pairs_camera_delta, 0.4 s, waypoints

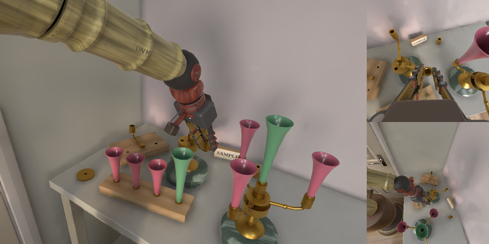R 72 60 703, 28 60 75, 73 37 -57, 24. Base. Camera 579, 7 -88 -47

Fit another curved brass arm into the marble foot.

position x=-1 y=+9 z=+5 rotation rx=+0.1 ry=+0.0 rz=+0.0 grip=-24
